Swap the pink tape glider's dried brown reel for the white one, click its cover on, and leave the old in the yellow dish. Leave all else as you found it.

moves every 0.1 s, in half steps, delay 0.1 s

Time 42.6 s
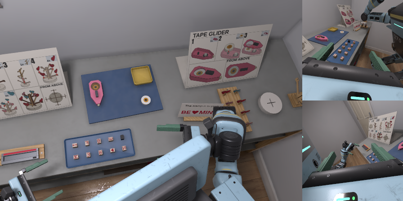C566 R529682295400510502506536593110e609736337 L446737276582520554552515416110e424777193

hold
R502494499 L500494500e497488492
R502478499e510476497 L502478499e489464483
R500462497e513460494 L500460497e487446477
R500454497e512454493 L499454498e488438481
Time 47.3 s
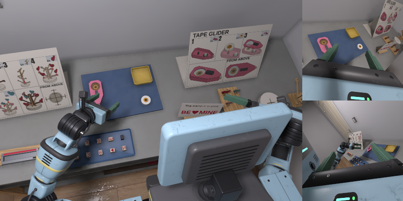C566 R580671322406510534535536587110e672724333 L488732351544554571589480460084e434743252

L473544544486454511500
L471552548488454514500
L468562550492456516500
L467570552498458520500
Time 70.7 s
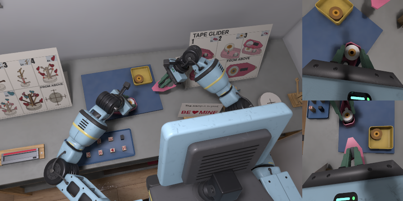C566 R545755382453585476454500589010e624729342 L513770365544581538565500424045e449746280

L500506500500500500510
L500504500
hold
hold
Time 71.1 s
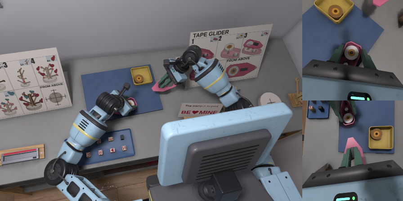C566 R545755382453585476454500589010e624729342 L513771365544581538565500424055e449747279

hold
hold
L495480497
L483460491500500500505
L458450482
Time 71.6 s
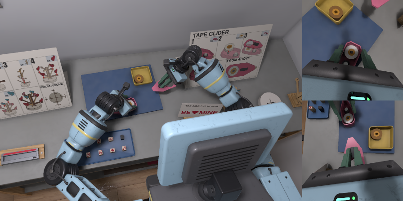C566 R545755382453585476454500589010e624729342 L512768364544581538565500424055e449746279

R496500498 L435452469500500500509
R483504491 L418460460
R464508480 L409470455500500500508
R440514469502500499500 L409476455
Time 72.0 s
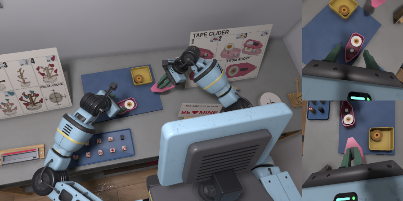C566 R543756380453585476454500589010e623729342 L497759357544581539565500424076e442741272

R422518459502500496500 L417480459497500500503
R413522457502500496500 L436484467
R410522456502500496500 L456490479500500500500
R414520456503500498500 L480496490
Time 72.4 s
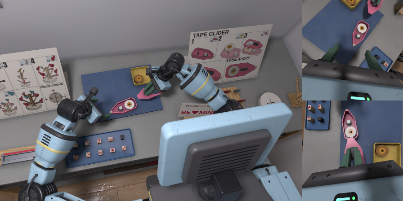C566 R526760372455586476454500589010e613729339 L481755349544581538565500424080e435736259

R419518459503500498500 L493498498
R438514470
R460508481
R483504491
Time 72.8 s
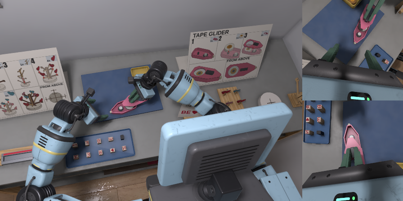C566 R510764364456587478454500589010e599728335 L479755348544581538565500424080e434736257

R495500497
hold
hold
R488504494
R476508489
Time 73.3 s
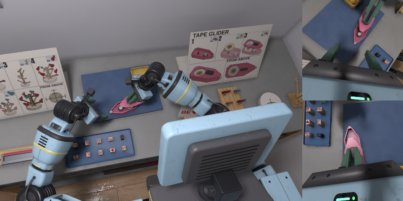C566 R509764363456587478454500589010e597728334 L479755348544581538565500424080e434736257

R466510483502502499500
R462510481
R465512482
R473514485
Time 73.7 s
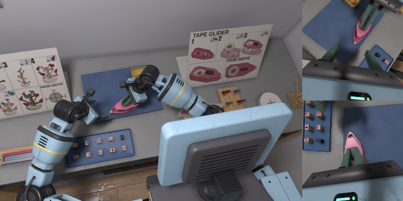C566 R502766360457587478455500589010e591728330 L479755348544581538565500424080e434736257

R487516493
R496516498
hold
hold
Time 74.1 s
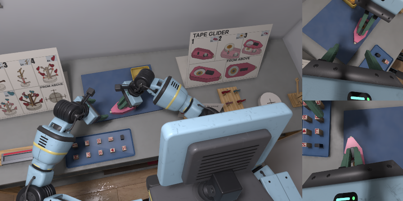C566 R499769358456587479455500589010e588728328 L479755348544581538565500424080e434736257

hold
R500506500
R500512500
R500516500
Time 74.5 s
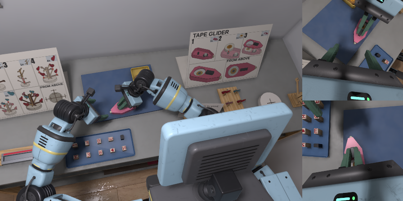C566 R499770358456587479455499589010e588729328 L479755348544581538565500424080e434736257

R500522500499500498500
R502528499
R502532499
R500534500
